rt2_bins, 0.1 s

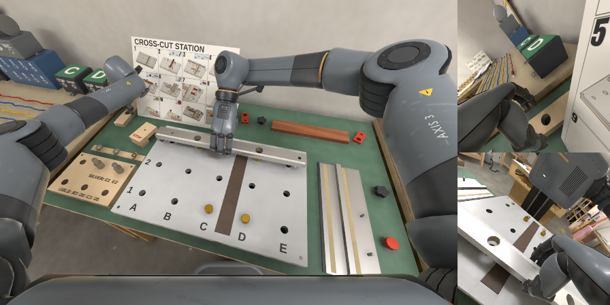R 485 4 100, 0 1 -100, -98 22 0, 34, tips 17 20 124, 26 70 125, 6 70 125, -15 70 121. L 720 449 46, 1 1 -100, -26 -97 -1, 58, tips 17 -10 123, 27 -84 124, 6 -84 124, -16 -84 121. Base. Head 0 53. Camera 126 0 536, 60 0 -80, 0 -100 0

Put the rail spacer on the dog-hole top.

0 128 128 126 128 128 128 205 128 128 128 128 128 128 128 128 128 128 128 128 128 128 128 128 128 128 102 128 128 128 128 128 128 128 128 128 128 128 128 128 128 128 128 128
